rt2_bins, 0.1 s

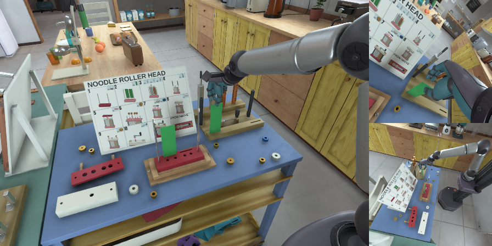R 647 90 190, 8 0 -100, 100 -1 8, 22, tips 15 28 124, 24 65 126, 6 66 125, -10 40 66, -21 39 60. Base. Camera -2 435 645, 75 -25 -61, -34 -94 -3

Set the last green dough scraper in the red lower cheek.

0 128 128 125 128 128 128 203 128 131 128 128 126 128 128 126 128 128 128 128 128 128 128 128 128 128
